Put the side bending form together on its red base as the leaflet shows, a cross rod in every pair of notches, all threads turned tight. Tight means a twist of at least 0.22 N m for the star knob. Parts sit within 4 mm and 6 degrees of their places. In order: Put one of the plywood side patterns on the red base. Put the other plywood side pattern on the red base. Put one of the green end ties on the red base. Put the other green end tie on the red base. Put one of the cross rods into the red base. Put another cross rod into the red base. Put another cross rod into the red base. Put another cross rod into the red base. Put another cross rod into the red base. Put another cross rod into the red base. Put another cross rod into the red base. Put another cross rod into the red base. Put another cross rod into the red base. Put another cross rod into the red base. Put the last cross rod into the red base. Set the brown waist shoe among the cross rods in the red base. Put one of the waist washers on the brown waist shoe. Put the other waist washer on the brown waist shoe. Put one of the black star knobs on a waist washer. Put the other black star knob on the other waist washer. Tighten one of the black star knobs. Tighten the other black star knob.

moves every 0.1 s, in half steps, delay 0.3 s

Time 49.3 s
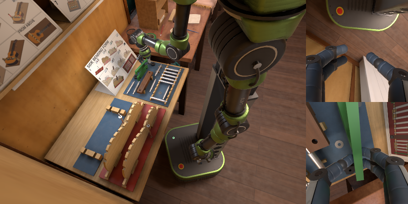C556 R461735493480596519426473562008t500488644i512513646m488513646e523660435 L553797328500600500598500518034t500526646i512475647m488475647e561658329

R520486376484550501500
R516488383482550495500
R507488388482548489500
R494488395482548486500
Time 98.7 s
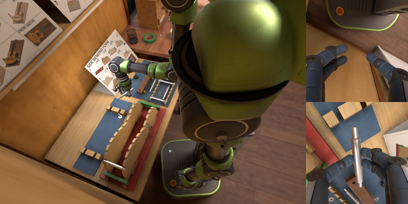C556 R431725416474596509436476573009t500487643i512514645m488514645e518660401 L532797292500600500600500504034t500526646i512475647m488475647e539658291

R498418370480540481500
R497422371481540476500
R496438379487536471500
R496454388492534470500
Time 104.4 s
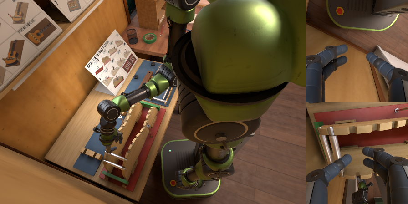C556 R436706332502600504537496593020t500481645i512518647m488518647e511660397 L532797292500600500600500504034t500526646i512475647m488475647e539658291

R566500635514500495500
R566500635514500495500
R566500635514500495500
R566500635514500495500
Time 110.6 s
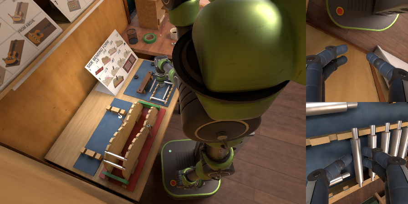C556 R497753462517590540536456583013t500484646i512515647m488515647e524658383 L532797292500600500600500504034t500526646i512475647m488475647e539658291

R500494500t500512494
R500480500t500514494i500488495m500487495
R493464501t500516492i500486494m500486494
R479450503499500501500t500518491i500485493m500484493
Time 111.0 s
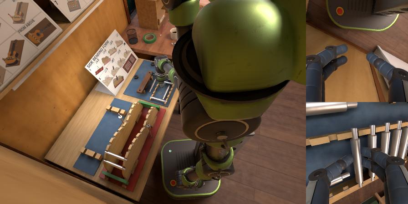C556 R497753462517590540536456583010t500486645i512514646m488514647e524658383 L532797292500600500600500504034t500526646i512475647m488475647e539658291

R452442492494498503500
R425438471490498504500t500518491i500484493m500483493
R404438444488498505500t500519491i500483493m500483492
R396440424487500506500m500482492
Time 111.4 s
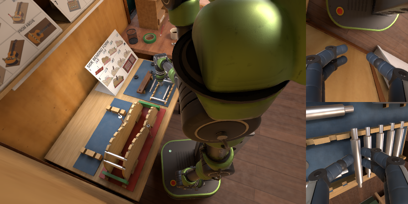C556 R494747462517590539536457583010t500487644i512513646m488514646e525658382 L532797292500600500600500504034t500526646i512475647m488475647e539658291

R397444410487500506500
R402446400487500506500
R409450391487498506500
R417452384487498506500
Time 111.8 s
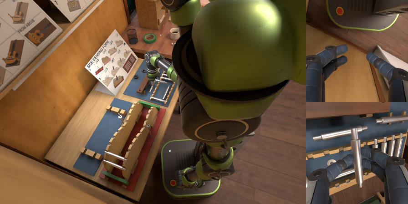C556 R479737452514593534537463586009t500487644i512513646m488513646e530657384 L532797292500600500600500504034t500526646i512475647m488475647e539658291

R422454379487498506500
R430454375486500505500
R436454369486500505500
R443452368486500505500
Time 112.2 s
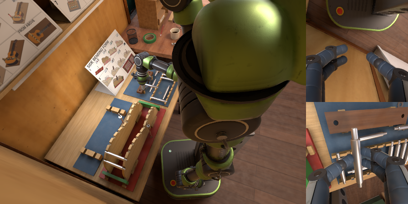C556 R465730435511595528537470588009t500487644i512513646m488513646e536657388 L532797292500600500600500504034t500526646i512475647m488475647e539658291

R456452365487500506500
R476452360487500506500
R499452358487500506500
R518452359486498505500
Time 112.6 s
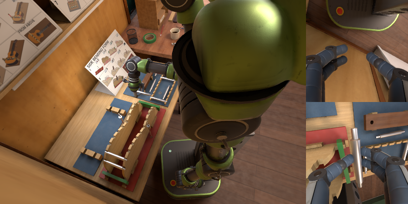C556 R455722414509597522537476590009t500487644i512513646m488513646e539657395 L532797292500600500600500504034t500526646i512475647m488475647e539658291

R521460359484498506500
R509470357483500508500
R487480358481500506500
R465488359481500506500
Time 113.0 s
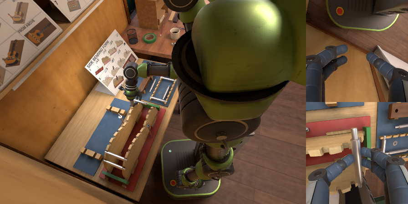C556 R456715392506599516537483591009t500487644i512513646m488513646e545656402 L532797292500600500600500504034t500526646i512475647m488475647e539658291

R447496364483498505500
R440502368483498505500 L500500500
R446510387486500505500
R460518417488500505500
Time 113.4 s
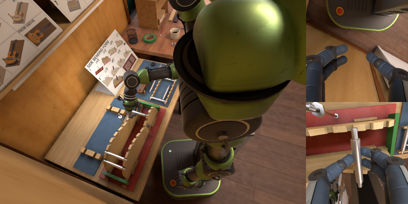C556 R452712370503600508537492592009t500487644i512513646m488513646e539657409 L532797292500600500600500504034t500526646i512475647m488475647e539658291

R477520451
R488514475
hold
R500502497
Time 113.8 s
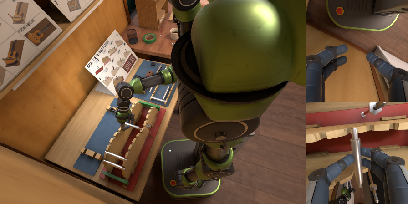C556 R445715355501600502537498593009t500487644i512513646m488513646e529659407 L532797292500600500600500504034t500526646i512475647m488475647e539658291

hold
hold
R501510504497500497500
R503518506496500496500
R504528507
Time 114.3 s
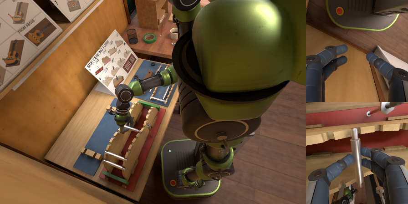C556 R444716354500600501537499593009t500487644i512513646m488513646e528659407 L532797292500600500600500504034t500526646i512475647m488475647e539658291

R503532506
R501532504
R501530501t500514494i500487495m500486494
R500520500t500505498i500495498m500495498
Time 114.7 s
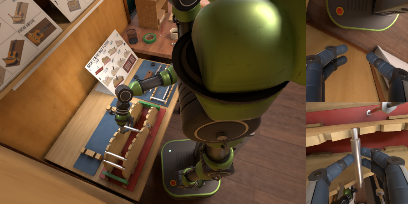C556 R444719355502600499537500593009t500487644i512513646m488513646e528659407 L532797292500600500600500504034t500526646i512475647m488475647e539658291

R501512499t500499500i500501500m500501500
Rt500498500i500502500m500502500
Rt500497500i500503500m500503500
R501502501t500497500i500503500m500503500
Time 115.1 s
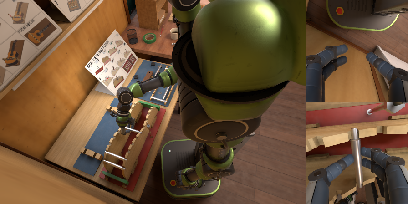C556 R444723355502600499537500593011t500486644i512514646m488514646e528659407 L532797292500600500600500504034t500526646i512475647m488475647e539658291

hold
Ri500502500m500503500
Rt500498501i500502500
Rt500498501
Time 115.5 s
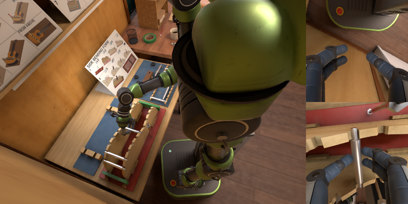C556 R444724355502600499537500593017t500483644i512517646m488517647e528659407 L532797292500600500600500504034t500526646i512475647m488475647e539658291

Rt500498501
hold
Rt500499500
Rt500499500
hold
R500496500
R500484500
R501468501t500498500i500502500m500502500
R504448510500504500500
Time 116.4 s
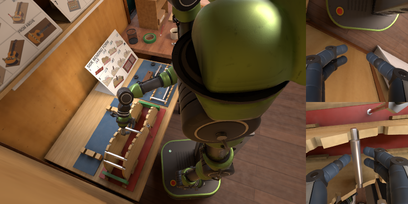C556 R444724355502600499537500593023t500479645i512519646m488520647e528659407 L532797292500600500600500504034t500526646i512475647m488475647e539658291

R509434527501510499500
R520442563503520497500
R528460599507532496500
R531480626509540495500
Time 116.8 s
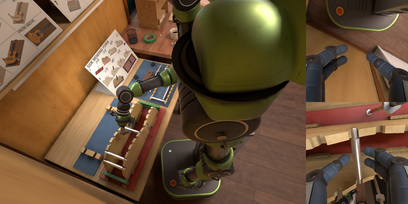C556 R444718356502600499538500593026t500478645i512521646m488521647e529659407 L532797292500600500600500504034t500526646i512475647m488475647e539658291

R527488637510546493500
R513494642510548493500
R496498644509546492500
R489504645509544492500
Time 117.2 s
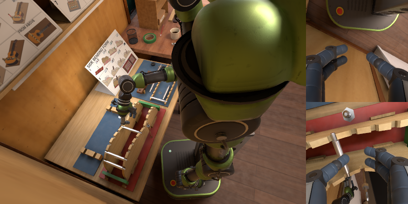C556 R448712371504600501553497585027t500477645i512521646m488521647e540657407 L532797292500600500600500504034t500526646i512475647m488475647e539658291

R491512645509542492500
R504522645509542492500
R517528644507540493500
R531532642507540493500
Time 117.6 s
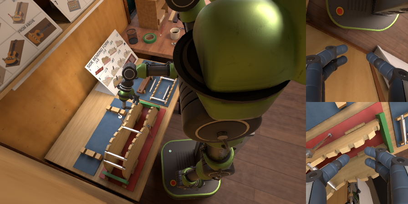C556 R448712393509600503572491569027t500477645i512521646m488521647e542657400 L532797292500600500600500504034t500526646i512475647m488475647e539658291

R540532639506540492500
R551534634506540492500
R560536632505540490500
R569536627506542489500
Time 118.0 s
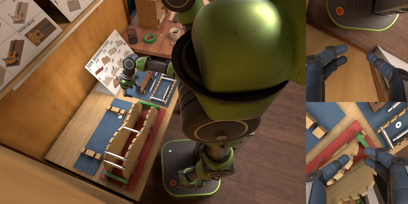C556 R451716415514599504585487551027t500477645i512521646m488521647e539657392 L532797292500600500600500504034t500526646i512475647m488475647e539658291

R576538623506544489500
R578540621505546487500
R575540624503548489500
R564540628503548489500
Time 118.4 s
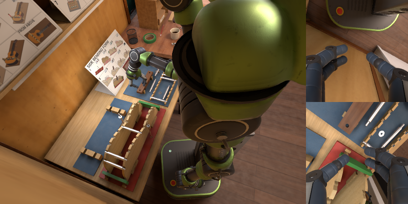C556 R460721436519598502593481531027t500477645i512521646m488521647e533658387 L532797292500600500600500504034t500526646i512475647m488475647e539658291

R556540633502546487500
R547540638502546487500
R541540641501546489500
R540542639501544489500
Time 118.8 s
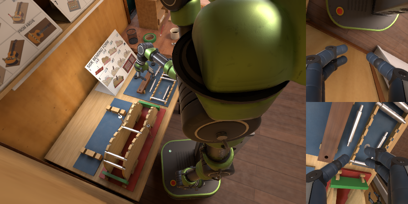C556 R471727455525597497597476506027t500477645i512521646m488521647e524659390 L532797292500600500600500504034t500526646i512475647m488475647e539658291

R538544638499544490500
R537550631499540490500
R534552621499538490500
R528546596499530493500
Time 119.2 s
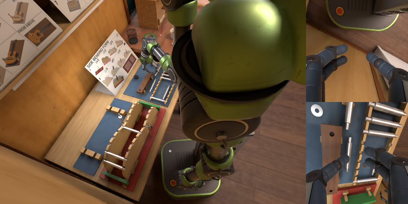C556 R478734477529595490594470482027t500477645i512521646m488521647e514660405 L532797292500600500600500504034t500526646i512475647m488475647e539658291

R519534569500522494500
R512520537
R506508516501506499500
hold
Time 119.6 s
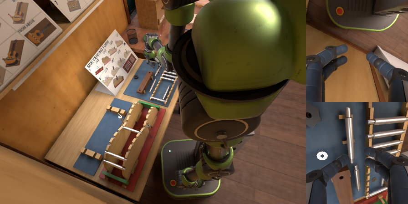C556 R483742495531593482587465465027t500477645i512521646m488521647e509658422 L532797292500600500600500504034t500526646i512475647m488475647e539658291

hold
hold
hold
hold
